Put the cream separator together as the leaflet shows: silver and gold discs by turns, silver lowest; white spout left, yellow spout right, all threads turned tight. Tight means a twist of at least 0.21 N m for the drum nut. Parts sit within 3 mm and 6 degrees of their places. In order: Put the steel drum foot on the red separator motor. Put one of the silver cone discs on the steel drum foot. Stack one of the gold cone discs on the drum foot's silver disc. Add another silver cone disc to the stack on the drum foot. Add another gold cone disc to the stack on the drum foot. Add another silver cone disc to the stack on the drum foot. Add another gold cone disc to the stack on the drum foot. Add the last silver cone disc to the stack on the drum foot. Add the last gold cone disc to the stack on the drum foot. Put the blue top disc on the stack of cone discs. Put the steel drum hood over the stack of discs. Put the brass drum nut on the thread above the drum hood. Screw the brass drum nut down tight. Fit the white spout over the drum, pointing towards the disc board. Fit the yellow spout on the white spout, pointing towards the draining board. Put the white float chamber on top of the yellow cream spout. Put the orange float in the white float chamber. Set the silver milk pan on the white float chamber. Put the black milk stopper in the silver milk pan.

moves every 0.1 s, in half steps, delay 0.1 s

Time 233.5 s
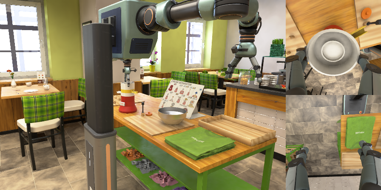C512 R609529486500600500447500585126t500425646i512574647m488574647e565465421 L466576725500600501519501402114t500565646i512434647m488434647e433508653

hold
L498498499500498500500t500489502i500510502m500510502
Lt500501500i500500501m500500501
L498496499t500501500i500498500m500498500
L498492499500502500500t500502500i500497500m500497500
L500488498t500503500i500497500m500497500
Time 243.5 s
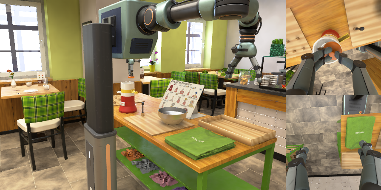C512 R609529486500600500447500585126t500425646i512574647m488574647e565465421 L470557723500600500519500402004t500510644i512489646m488489646e429501655

L481570508
L500562498t500490496i500510496
L501536496
L499514496
hold
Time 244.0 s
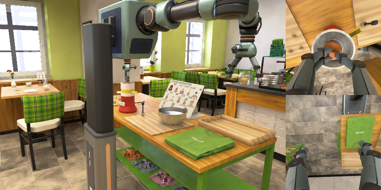C512 R609529486499600500447500585126t500425646i512574647m488574647e565465421 L466571726500600500519500402004t500510645i512489646m488489646e432506653

hold
L498498499
hold
hold
hold
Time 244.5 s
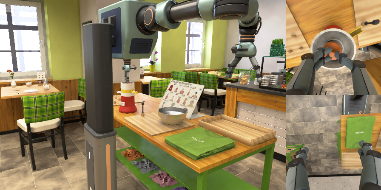C512 R609529486500600500447500585126t500425646i512574647m488574647e565465421 L465571726500600500519500402004t500510645i512489646m488489646e432506653

hold
hold
hold
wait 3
L499500494502500500500
L498502490504500499500
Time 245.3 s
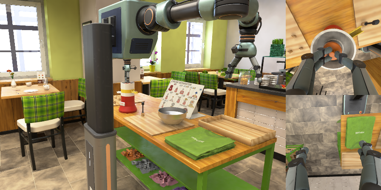C512 R609529486500600500447500585126t500425646i512574647m488574647e565465421 L466571725500600501519501402004t500510645i512489646m488489646e432506653

L498508492504500499500
L499514494
L499514496
L500510498
hold
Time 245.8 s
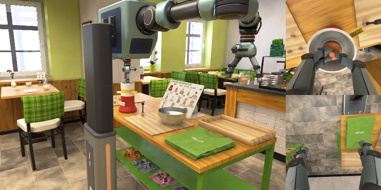C512 R609529486500600500447500585126t500425646i512574647m488574647e565465421 L466574725500600502519502402004t500510645i512489646m488489646e431507652

hold
hold
L497498497500498500500t500492497i500508497m500505499
Lt500497499i500503499m500502499
L498496499t500501500i500499500m500499500
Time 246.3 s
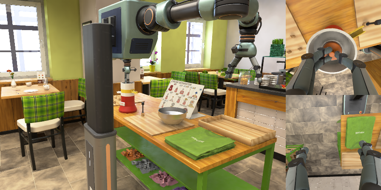C512 R609529486500600500447500585126t500425646i512574647m488574647e565465421 L465575724500600502520502402005t500511645i512489646m488489646e431507652

L500490498500502500500t500502500i500498500m500498500
L500480498t500503500i500497500m500497500
L501470496t500504500i500496500m500496500
L514458482t500513500i500487500m500486500
L531450466t500513500i500487500
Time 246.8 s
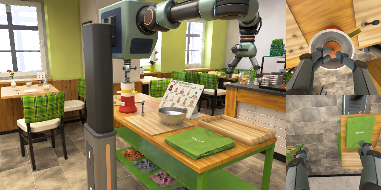C512 R609529487500600500447500585126t500425646i512574647m488574647e565465421 L467569723500600502519502402018t500518645i512482647m488483646e428505653

L553466445t500510500i500491500
L570490428
L580512420
L579522424t500501500
L575530427
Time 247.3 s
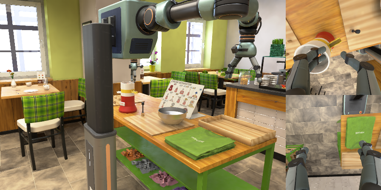C512 R609529486500600500447500585126t500425646i512574647m488574647e565465421 L487568705500600502519502402037t500528645i512473647m488473646e427510650

L575534427
L573536427
L575538425
L571534428
L573536425498500500500
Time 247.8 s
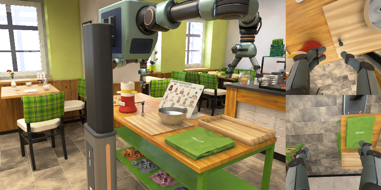C512 R609529486500600500447500585126t500425646i512574647m488574647e565465421 L506578686500600502519502402037t500528645i512473647m488473646e441527639

L575536427
L575536427
L571536428
L573538425
L572536430
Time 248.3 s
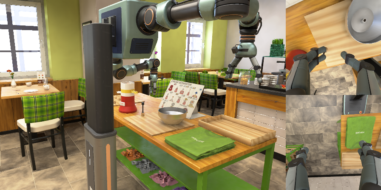C512 R609529486500600500447500585126t500425646i512574647m488574647e565465421 L524587669500600501519501402037t500528645i512473647m488473646e459539623

L572536430
L575536427
L573536427
L573536427
L570538430
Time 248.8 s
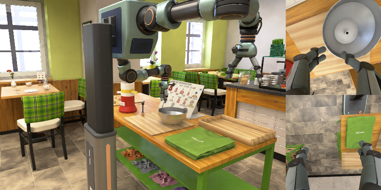C512 R609530486500600500447500585126t500425646i512574647m488574647e565465421 L544597650500600501519501402037t500528645i512473647m488473646e478542606

L557546444500500498500
L541552457
L521548477
L505534495
L498516500
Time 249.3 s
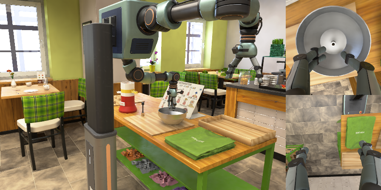C512 R609530486499600500447500585126t500425646i512574647m488574647e565465421 L554609640500600501519501402037t500528645i512473647m488473646e486540600

L496504501
hold
hold
hold
hold
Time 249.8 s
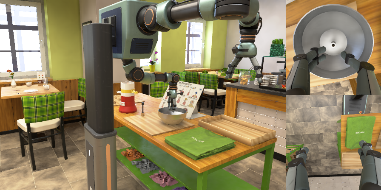C512 R609530486499600500447500585126t500425646i512574647m488574647e565465421 L554610640500600501519501402037t500528645i512473647m488473646e486541600

hold
hold
hold
L496500501
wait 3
L499506502
L498520500498500500500
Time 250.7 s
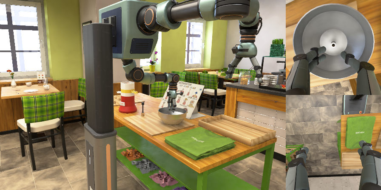C512 R609530486499600500447500585126t500425646i512574647m488574647e565465421 L554611640500600500519500402037t500528645i512473647m488473646e486540600

L496540501
L496556501
L499564502
L498562500
L496544501
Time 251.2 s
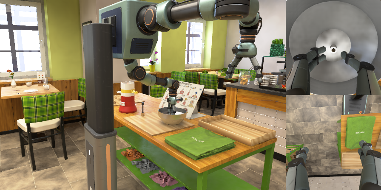C512 R609530486500600500447500585126t500425646i512574647m488574647e565465421 L554625640500600500519500402037t500528645i512473647m488473646e490538604

L496528501
hold
L496502499
hold
hold
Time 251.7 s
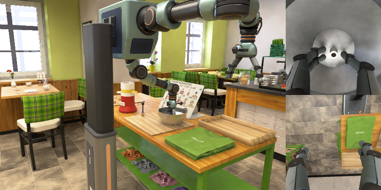C512 R609530486499600500447500585126t500425646i512574647m488574647e565465421 L554628640500600500519500402037t500528645i512473647m488473646e491537605

L498500500t500496500i500504500m500503500
L498504500t500489500i500512500m500511500
Lt500489500i500512500
Lt500494500i500505500m500510500
Lt500496500i500504500m500504500
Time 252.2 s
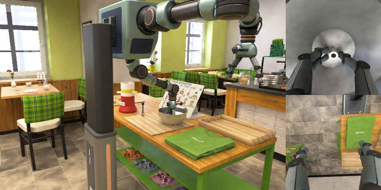C512 R609530486499600500447500585126t500425646i512574647m488574647e565465421 L554629640500600500519500402017t500518645i512484647m488483646e491536605

Lt500499500i500501500m500499500
Lt500492497i500506498m500503498
L499496502t500484493i500513495m500511496
L499492502t500482492i500514494m500512495
L498486500t500486494m500509497
L494478501t500485493i500514494m500510496
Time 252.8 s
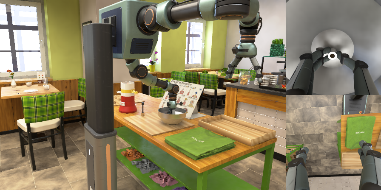C512 R609530486499600500447500585126t500425646i512574647m488574647e565465421 L554628641500600500519500402010t500514644i512486646m488487645e491537605

L489468505t500483492i500515493m500512495
L474452522t500488495i500511496m500508497
L458438539
L441432555t500486493i500513494m500510496
L433436563500500500500t500484492i500515493m500511495
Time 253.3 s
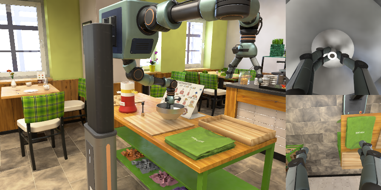C512 R609530486499600500447500585126t500425646i512574647m488574647e565465421 L547616648500600500519500402010t500514644i512486646m488487645e481541605

L428438568m500512495
L429438566t500483492
L429438566i500516494m500513495
L428436568i500516493
L429438566
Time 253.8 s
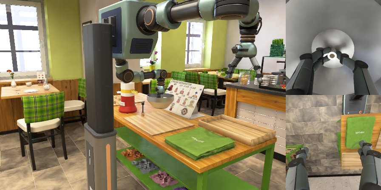C512 R609529486499600500447500585126t500425646i512574647m488574647e565465421 L530602664500600500519500402009t500514644i512487646m488487645e464541618

L429438566i500515493m500512495
L427438566
L427436566
L427436566t500484493i500515494
L429438566
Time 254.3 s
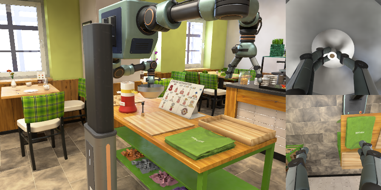C512 R609529486499600500447500585126t500425646i512574647m488574647e565465421 L512586681500600500519500402009t500514644i512487646m488487645e447532634

L429436566
L429436566
L427436566
L429436564t500486493i500513494m500511495
L429436564
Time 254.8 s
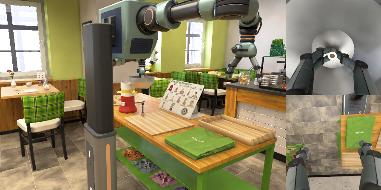C512 R609529487500600500447500585126t500425646i512574647m488574647e565465421 L494570699500600500519500402010t500514644i512487646m488487645e432515648

L425440567m500510496
L422458572
L422478572t500485493i500514494m500511495
L426500569
L434514561
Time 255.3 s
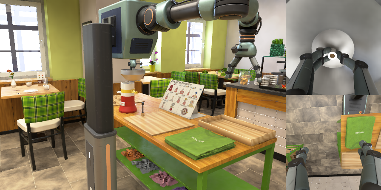C512 R609529486500600500447500585126t500425646i512574647m488574647e565465421 L474560717500600500519500402010t500514644i512487646m488487645e427502654

L452518542
L469512526
L486502509
hold
L499496496
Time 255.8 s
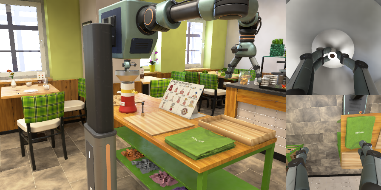C512 R609529487500600500447500585126t500425646i512574647m488574647e565465421 L465564726500600500519499402010t500514644i512487646m488488645e430503654

hold
hold
hold
hold
L499494496
L501494494
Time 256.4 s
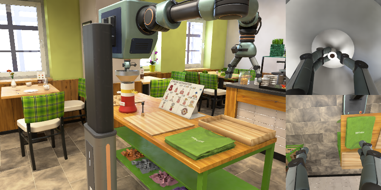C512 R609529487500600500447500585126t500425646i512574647m488574647e565465421 L466564726500600500519500402010t500514644i512487646m488488645e430503654

L499494494
hold
hold
hold
L499498496504500499500
L501500494506500499500
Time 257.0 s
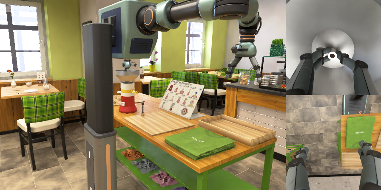C512 R609529487500600500447500585126t500425646i512574647m488574647e565465421 L466564726500600501519501402010t500514644i512487646m488488645e429503654

L500510492
L499518494502500500500
L499518496
L500510498
L500504498t500484493m500512495
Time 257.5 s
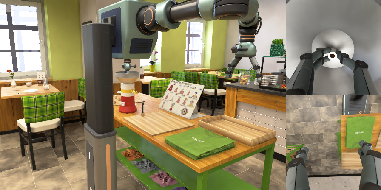C512 R609529487500600500447500585126t500425646i512574647m488574647e565465421 L466568725500600503519503402010t500514644i512487646m488488645e428504653

hold
hold
L497498497500498500500t500488495i500511496m500509496
Lt500496499i500504499m500503499
L499494496t500501500i500499500m500499500
L499490496500502500500t500502500i500498500m500498500
